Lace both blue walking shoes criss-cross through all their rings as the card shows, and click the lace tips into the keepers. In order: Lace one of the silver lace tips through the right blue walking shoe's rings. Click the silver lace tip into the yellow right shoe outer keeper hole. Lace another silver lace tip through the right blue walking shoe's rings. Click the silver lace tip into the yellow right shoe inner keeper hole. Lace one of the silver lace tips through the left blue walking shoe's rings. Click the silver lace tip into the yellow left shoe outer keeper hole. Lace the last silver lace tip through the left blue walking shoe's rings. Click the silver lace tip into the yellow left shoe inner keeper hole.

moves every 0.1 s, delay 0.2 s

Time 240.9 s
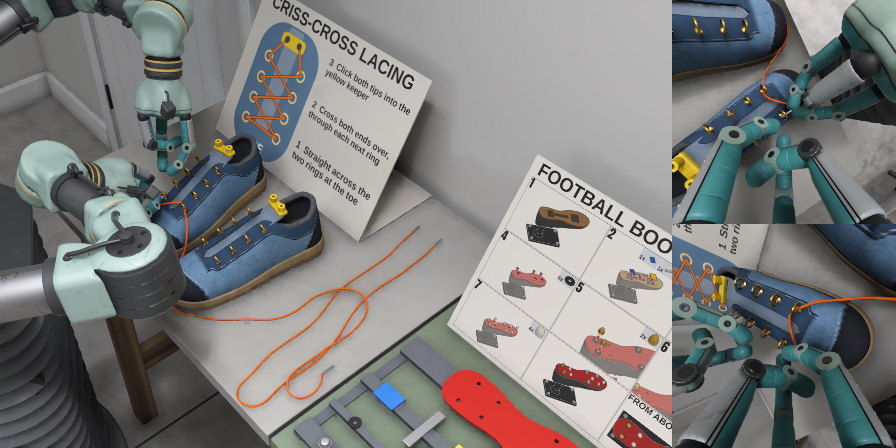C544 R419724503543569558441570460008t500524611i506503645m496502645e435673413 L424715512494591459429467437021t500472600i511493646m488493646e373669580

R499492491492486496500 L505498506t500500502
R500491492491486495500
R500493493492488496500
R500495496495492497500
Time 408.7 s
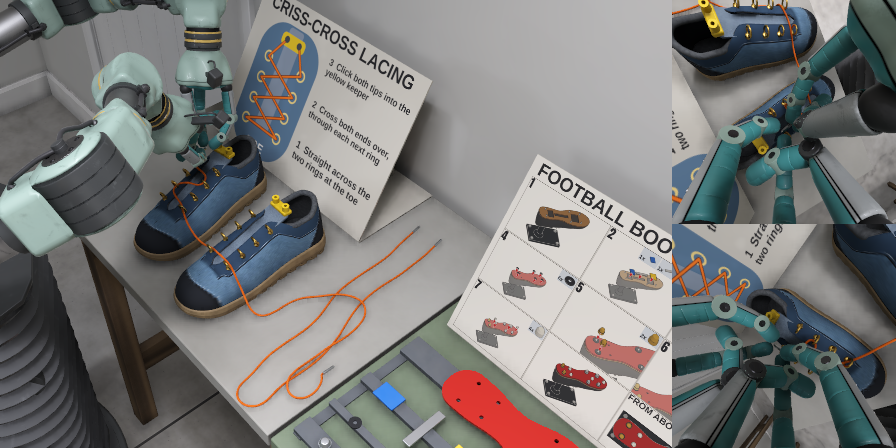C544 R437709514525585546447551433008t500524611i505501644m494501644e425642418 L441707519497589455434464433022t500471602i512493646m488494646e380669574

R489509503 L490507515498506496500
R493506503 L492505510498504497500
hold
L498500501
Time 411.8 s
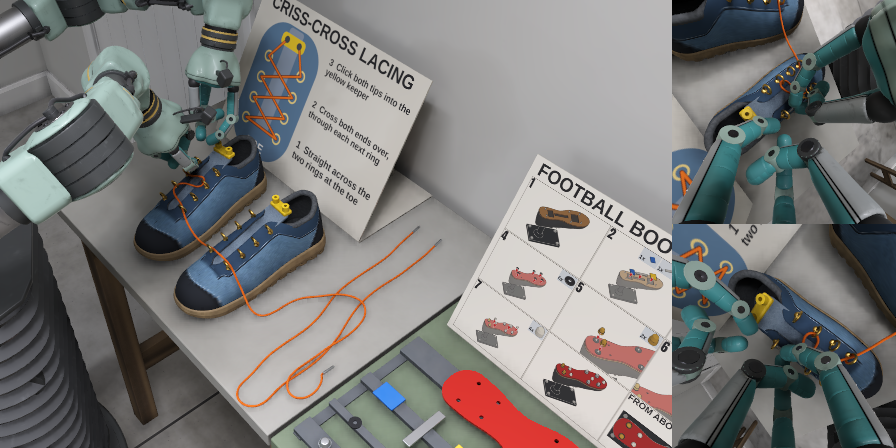C544 R434717517530590533451544425008t500524611i505501644m494501644e421641431 L439711526479587456435454439021t500472603i512493646m488493646e383668570

R499502499515505492500 Lt500501498
R498501499516506491500
R497501500516506491500 Lt500500501
R498501500514506491500e503506500
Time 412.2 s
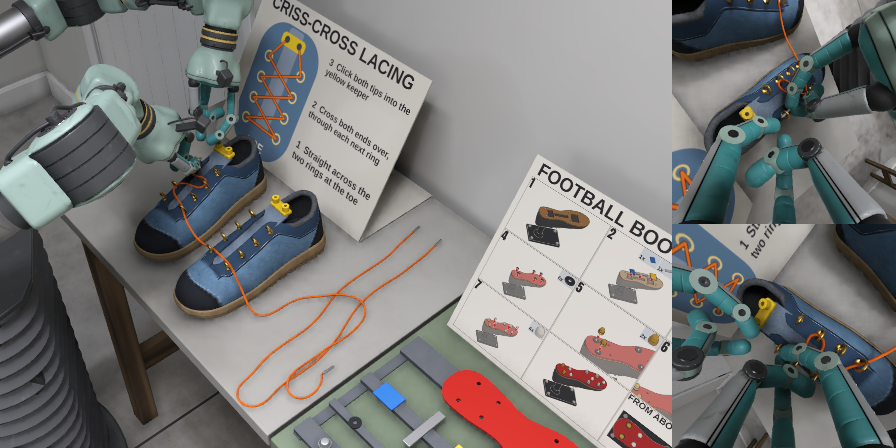C544 R434717517538582543451557434007t500524611i505501644m494501644e422641429 L439711526479587456435454439021t500472600i512493646m488493646e383668570

R498500500511505493500
R498499500507503496500 Lt500500501
R498498500504501498500 Lt500500501
Rt500500501i495501497m506501497
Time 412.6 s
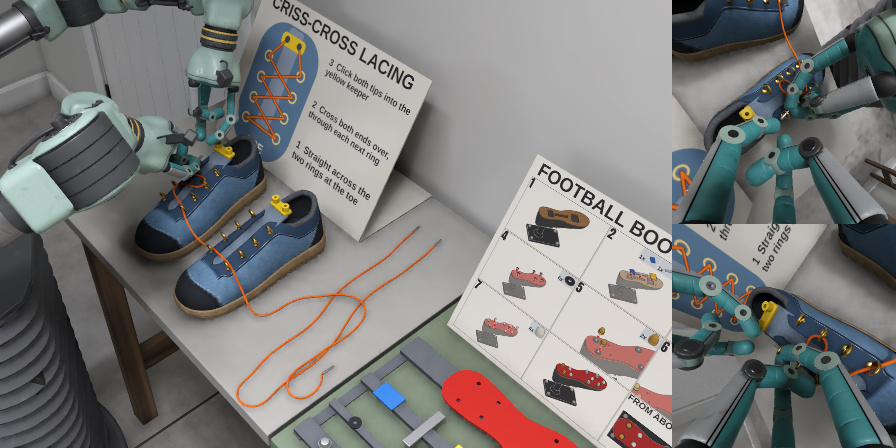C544 R434718518549571551454570446008t500524611i505501644m494501644e423643428 L439711526479587456436454439021t500472601i512493646m488493646e383668570

Rt500500502i493502495m509501495 Lt500500498
Rt500500503i491502494m512501494
Rt500500501i487501492m514500492
Rt500500498i484500491m516499491
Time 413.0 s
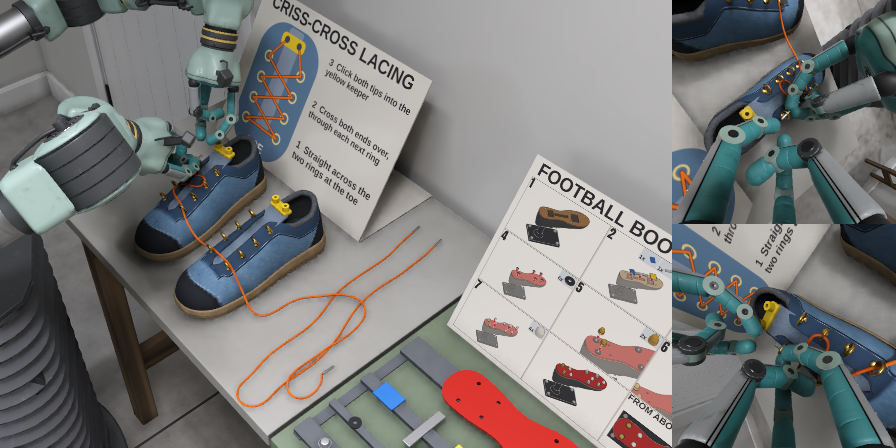C544 R434718518549569553454572448008t500524612i506502644m495502644e423643428 L439711526479587456436454439021t500472602i512493646m488493646e383668570

R500499498i482499491m517497489 Lt500500501
L498500497
L497502495t500500502
L495506493
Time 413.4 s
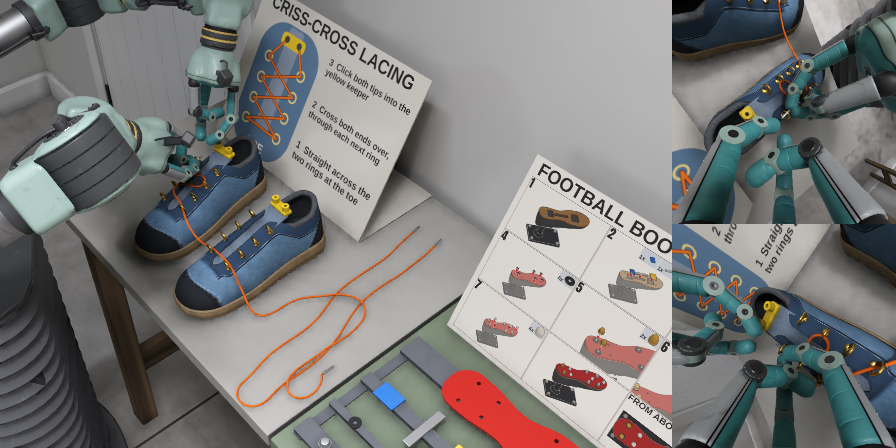C544 R434718518549569553454572448009t500524611i506503644m495503644e423643428 L439711526479587456435454439021t500472601i512493646m488493646e383668570

L494509491
L494510490
L495509491t500500498
L497508493
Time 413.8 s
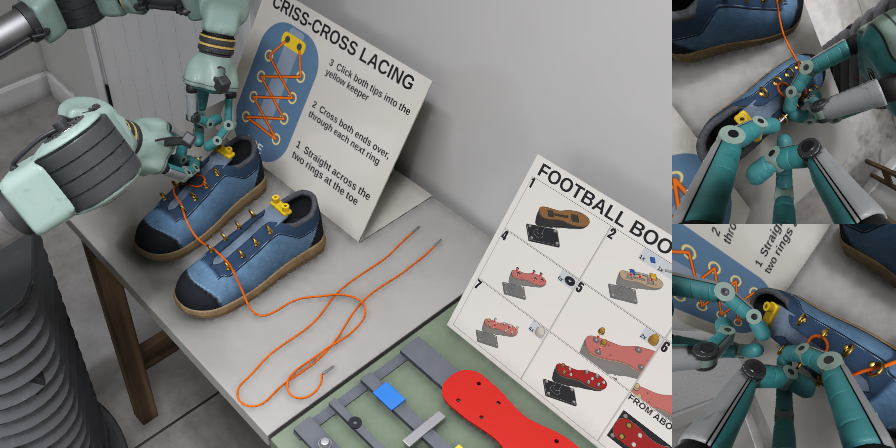C544 R434718518549569553454572448009t500524611i506503644m495503644e423644428 L438713525479587456436454439021t500472602i512493646m488493646e383669571

L498506495
L498504497
hold
Lt500500501
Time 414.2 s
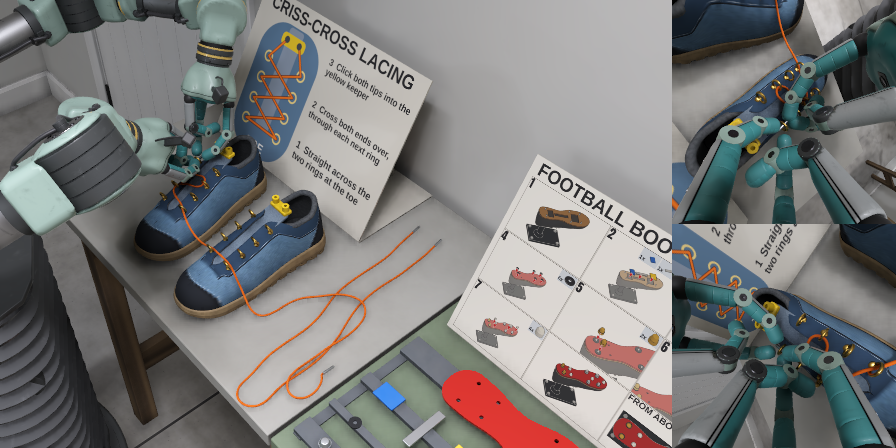C544 R434718518549569553454572448009t500524611i506503644m495503644e423644428 L437716523479587456435454439021t500472600i512493646m488493646e383672572

Lt500500502
L499499498
hold
hold
R499498499 Lt500500498
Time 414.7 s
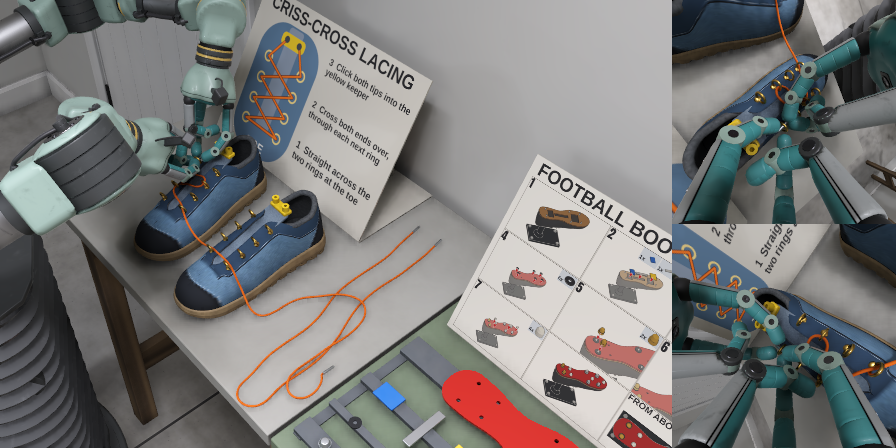C544 R434718518549569553454572448009t500524611i506503644m495503644e423644428 L437717523479587456436454439021t500472602i512493646m488493646e383672572

R499498498
hold
R500498498
hold
Lt500500501
Lt500500502
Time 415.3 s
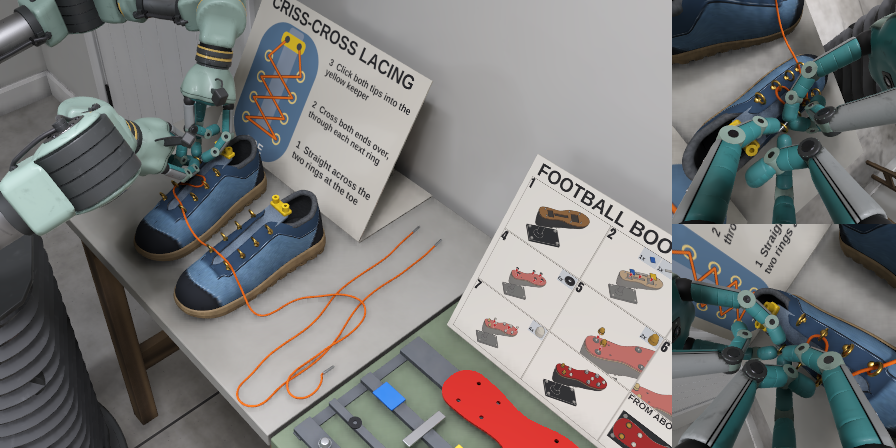C544 R434717518549569553454572448009t500524611i506503644m495503644e423643428 L437717522479587456435454439021t500472600i512493646m488493646e383672572

hold
L499499499
hold
L500500499t500500498
hold
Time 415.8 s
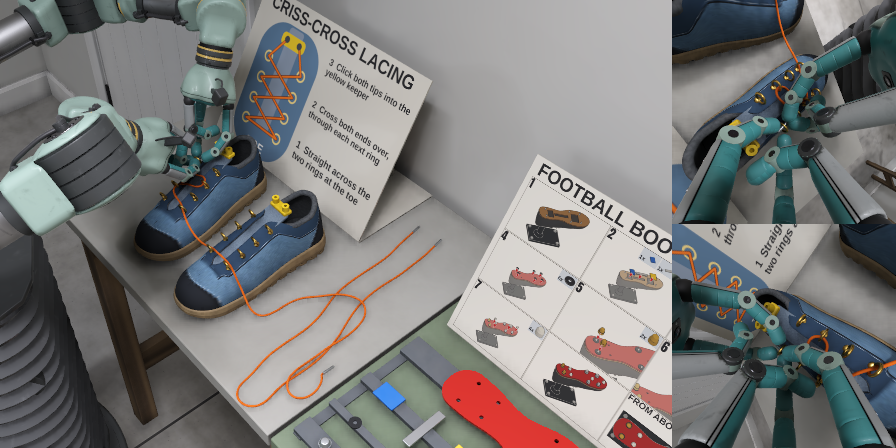C544 R434717518549569553454572448009t500524611i506503644m495503644e424643428 L437717522479587456435454439021t500472602i512493646m488493646e383672572

hold
Li499499501
hold
Lt500500501i499498502
Lt500500502i500498501m510505496
Li487506494
Li487507494
Lm509505496
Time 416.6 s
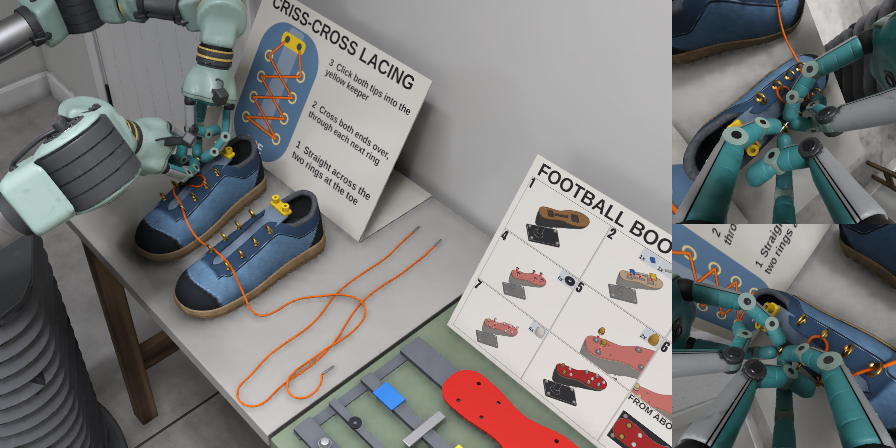C544 R434717518549569553454572448009t500524611i506503644m495503644e424643428 L437717522479587456435454439019t500472601i510494647m490494646e383672572

Rt500500502i495497498m504497498 Lt500500498m512505495
Ri492495496m506495496 Lm514504494
Ri490493494m508492494 Lm515504492
Rt500500498i487492491m511491492 Lm517504490
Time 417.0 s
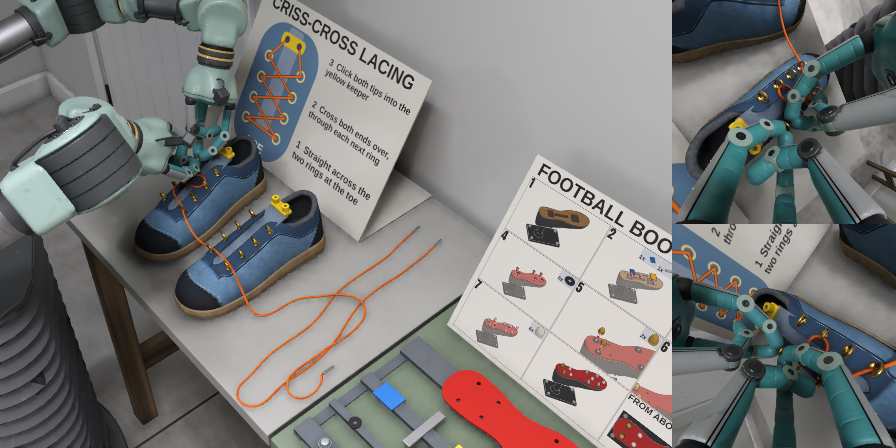C544 R434718518549569553454572448009t500524611i506503644m495504644e424643428 L437717523479587456435454439013t500472602i506497646m493498645e383672572

Ri485492489m513491490 Lm517504489
Ri484493489m515492490 Lt500500501m517503489
hold
Lt500500502
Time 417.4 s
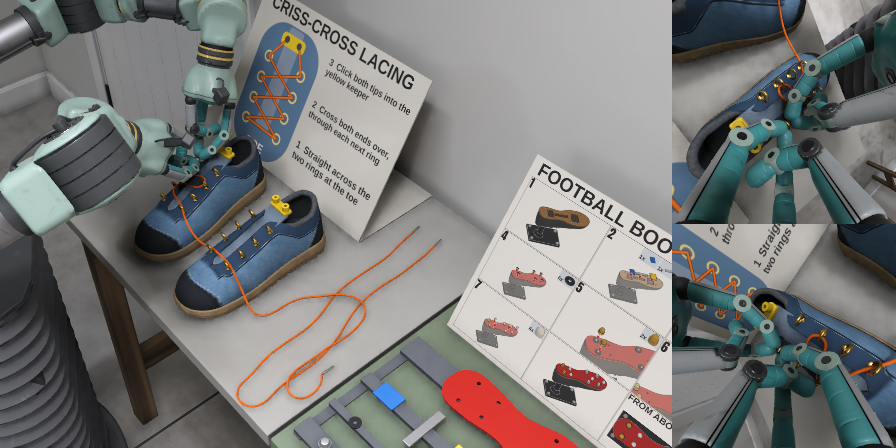C544 R434718517549570552454572448008t500524611i505501644m494501644e424643427 L437717523480588456435454439010t500472600i506499645m496498645e383672572

Lm515504490
hold
Lt500500498m500502498
Li508496500m488497503
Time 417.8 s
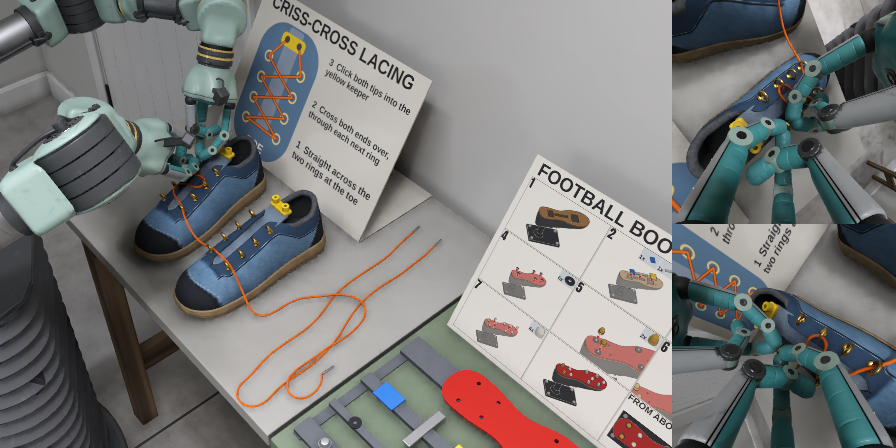C544 R434718518549570552454572448008t500524611i505500644m494499644e424643428 L437717523480587456435454439011t500472602i507499645m497497644e383672572

Li508496500m488498502
Li509497500m487497503
Li506497501m494497502
Lt500500501i500498501m500498501
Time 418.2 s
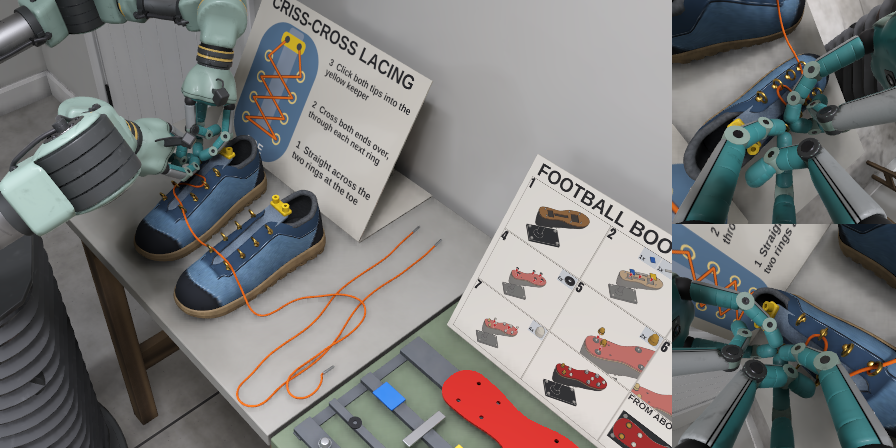C544 R434718518549569552454572448008t500524611i505499644m494498644e424644428 L437717522479587456436454439018t500472600i511497645m489495646e383673572

Li498498502m504499500
Lt500500502i496499501
Li494498501
Li494497501
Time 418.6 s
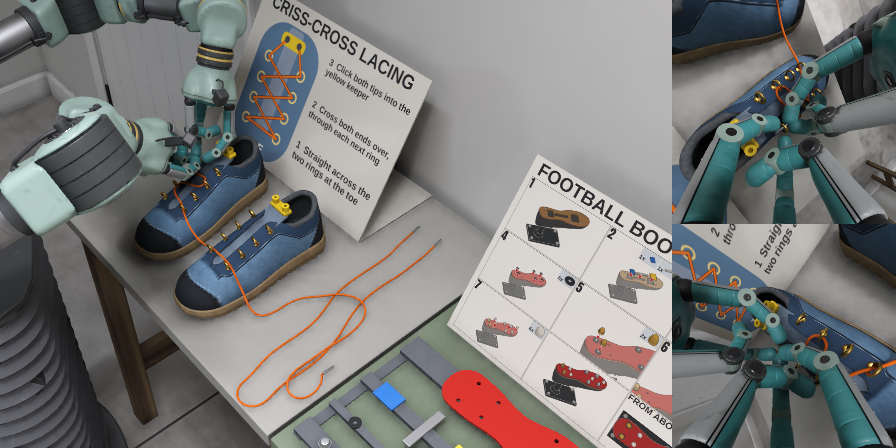C544 R434718518549569552454572448008t500524611i505499644m494498644e424644428 L437717522479587456435454439024t500472601i514495646m485493647e383673572

Li495497501
Li498498500
Lt500500499i501498499
Li504499499
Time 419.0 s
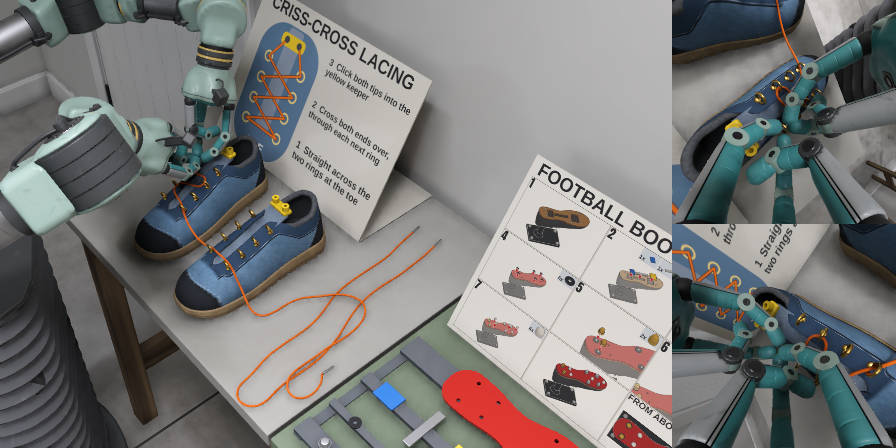C544 R434718518549569553454572448008t500524611i505499644m494498644e424644428 L437717522479587456435454439020t500472602i509493647m488493647e383672572

Li508498499
Li508499499
L499498499t500500501i508500500
L499495500499500500500i505501502
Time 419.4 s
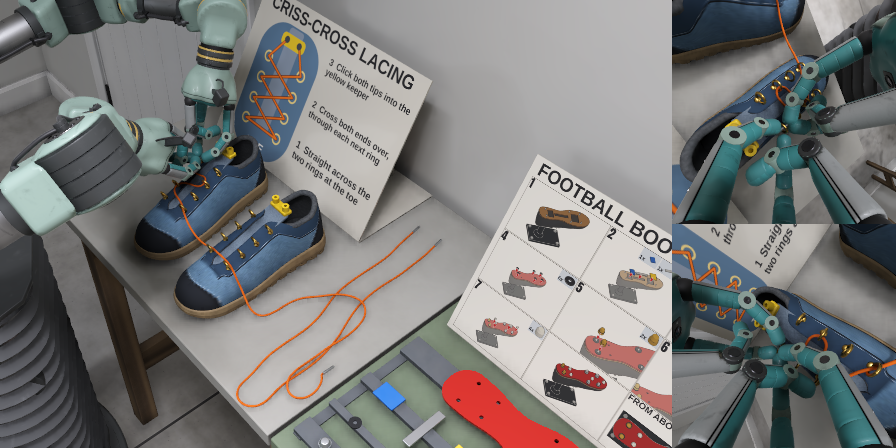C544 R434718518549569553454572448008t500524611i505499644m494498644e424644428 L437717522479587456435454439021t500472602i511493646m488493647e383673572

L499491501i499501503
L501487504i495500502
L502484507500499500500i494500500
L503484507
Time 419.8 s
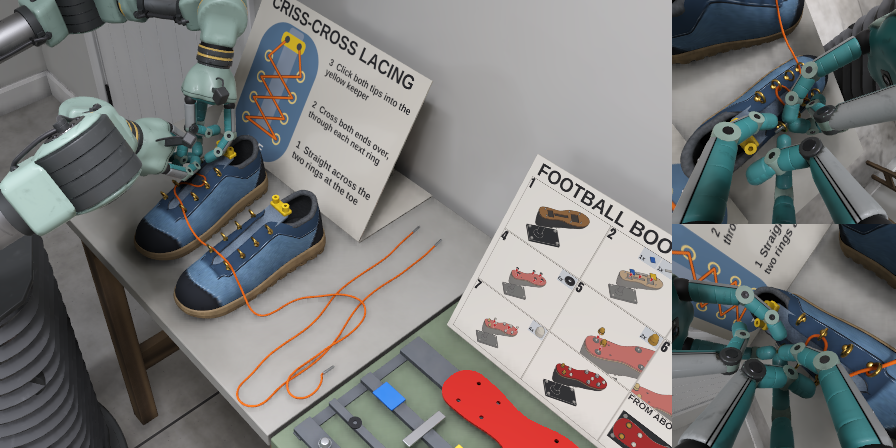C544 R434718518549569553454572448008t500524611i505499644m494498644e424644428 L437716523479587455435453439026t500472602i518494647m488493647e383672572

L504486507
hold
hold
hold
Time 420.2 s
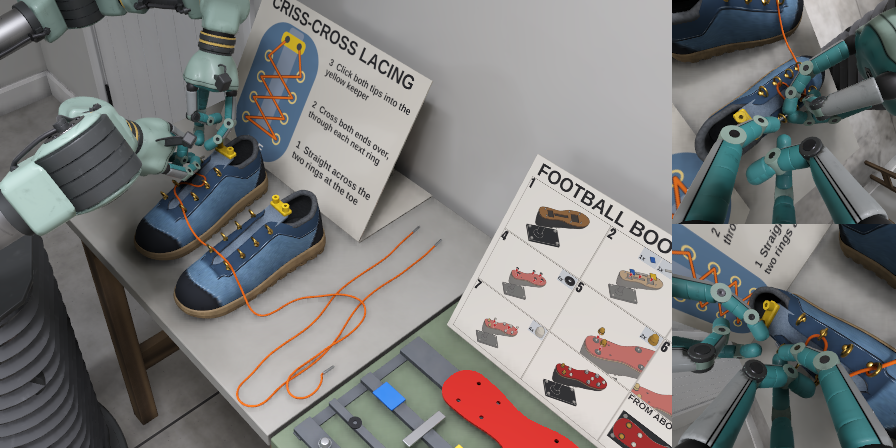C544 R434718518549569552454572448008t500524611i505499644m494498644e424644428 L438712525479587455436453439022t500472603i513494647m488493647e383669571

hold
hold
hold
hold
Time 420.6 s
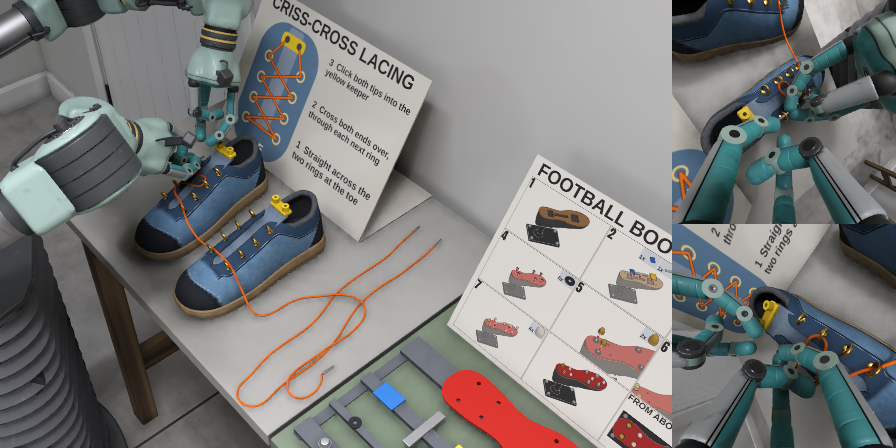C544 R434718518549569553454572448008t500524611i505499644m494498644e424644428 L439711526479587455436453439022t500472602i513494647m488493647e383668571

Lt500500499
hold
L498499498t500500501i499500499
L498502496t500500501
R499497499 L498506494
L497509491500501500500
L497510490
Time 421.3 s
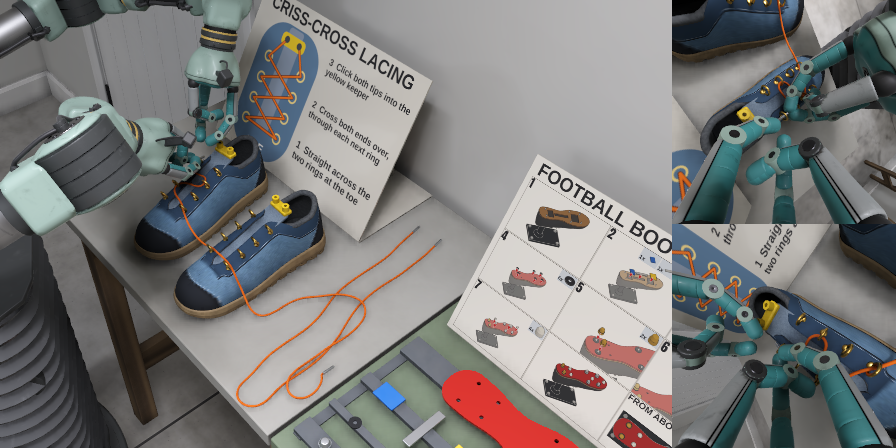C544 R434718518549569553454572448008t500524611i505499644m494498644e424644428 L439711526479587455436453439021t500472603i512494646m488493647e383668571

R499498499 L497509491t500500499
L497508493501500500500t500500498
R499498499 L497506495
L497504497t500501500
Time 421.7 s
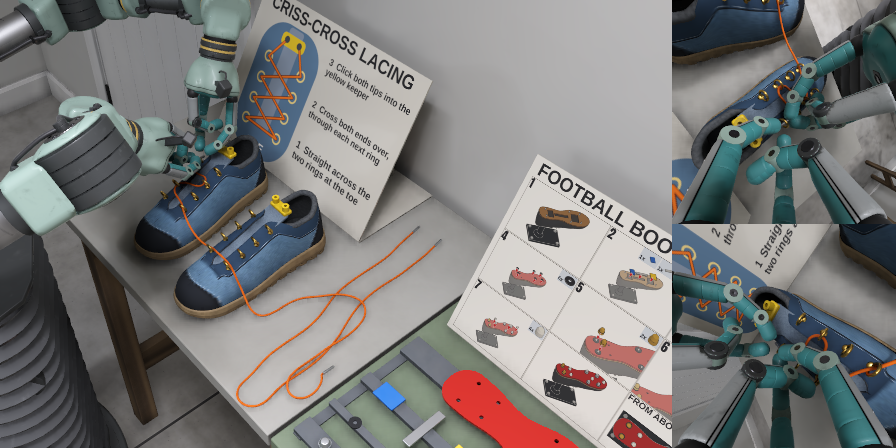C544 R434718518549569552454572448008t500524611i505499644m494498644e423643428 L438714524479587455436453439021t500472603i512494646m488493647e384671571

Lt500500501
hold
hold
hold
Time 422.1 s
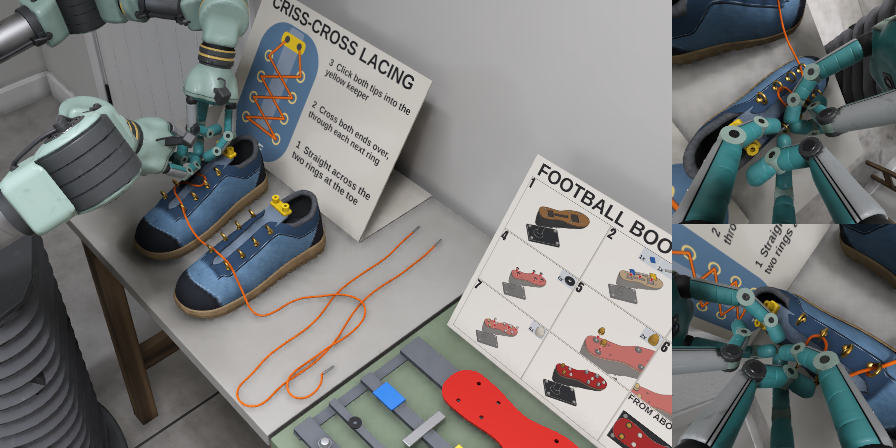C544 R434718518549569552454572448008t500524611i505499644m494498644e424644428 L438717523479587456436454439021t500472601i512494646m488493647e383672571

hold
R499497498 Lt500500499
Lt500501498
hold
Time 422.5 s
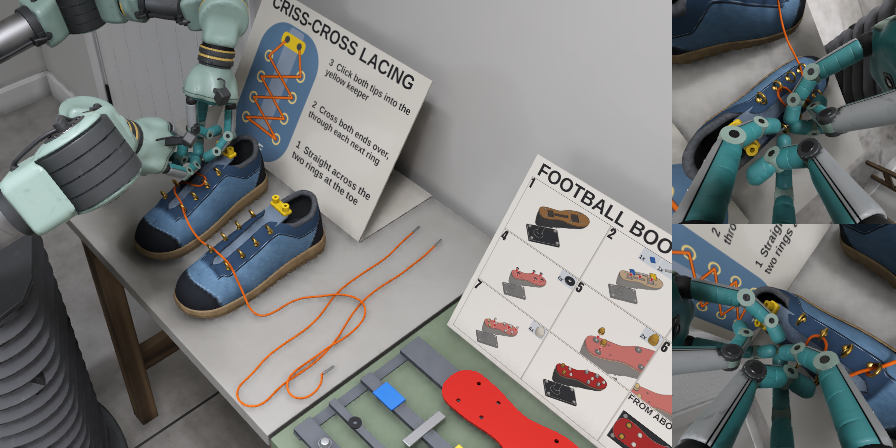C544 R434718518549569553454572448008t500524611i505499644m494498644e424644428 L438717523479587456436454439021t500472602i512494646m488493647e383672571

hold
L499498498t500500501
hold
Lt500499502
L499498498
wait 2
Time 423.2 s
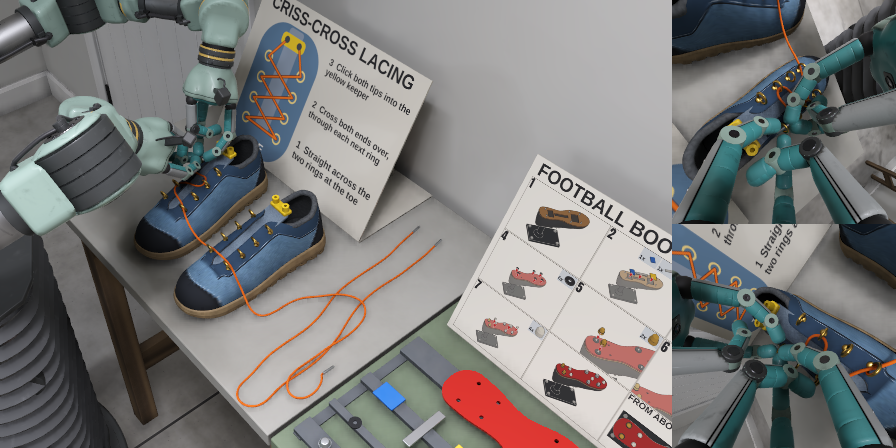C544 R434717518549569552454572448008t500524611i505499644m494498644e423643428 L438717522479587456436454439021t500472601i512494646m488493647e384672571

Lt500500499
Lt500501498
Li491505497m510506496
hold
Li492504497
Lt500499501i492504496m512506494
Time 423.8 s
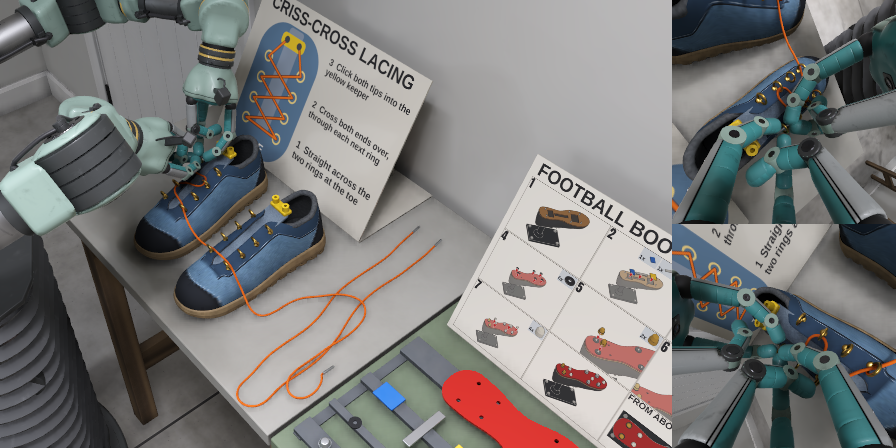C544 R434717518549569552454572448008t500524611i505499644m494498644e423643428 L438716522479587456436454439021t500472601i511494646m488493647e384672571

Li488505493m515507491
Lt500499502i486505492m516507490
Li484504490m516507489
Li482503489m516506489
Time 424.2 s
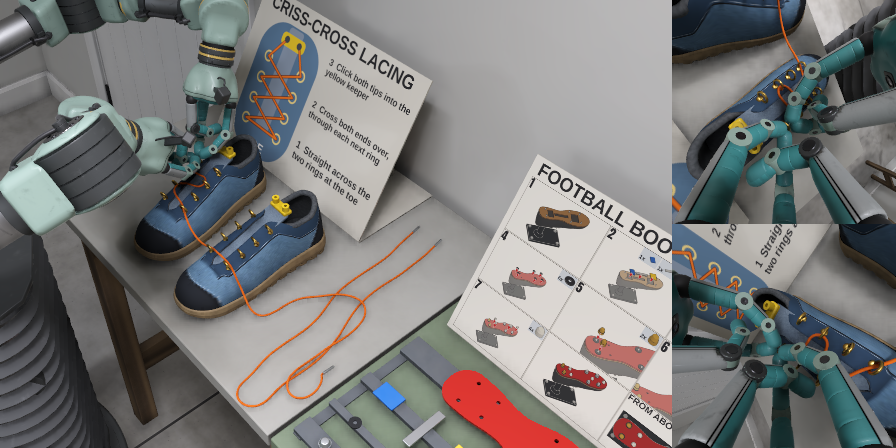C544 R434717518549569552454572448008t500524611i505498644m494498644e423643427 L438716523479587456436454439011t500472601i506499644m495498644e384672571

Lt500501498m517505489
Li481501489
Li480500488m518504488
Li480499488
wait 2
